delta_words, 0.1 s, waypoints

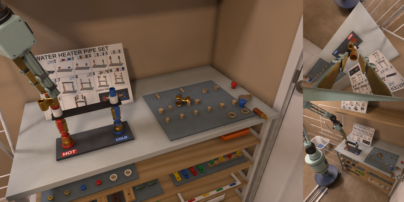R -356 346 615, 14 96 26, -83 -3 56, 47. Base. Camera 623, -2 55 83, 100 4 0

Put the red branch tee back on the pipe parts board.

R right 0 close 27 B500500500
